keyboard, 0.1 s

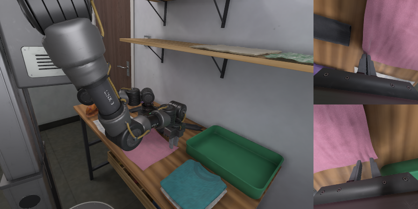R 116 547 704, 2 100 2, 75 -3 66, 24. L -27 544 863, 3 100 3, -75 5 -66, 2. Base. Camera 585, 2 41 91, 100 -5 0

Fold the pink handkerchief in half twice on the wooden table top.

R> d1 f3 w4 z21 L> z3
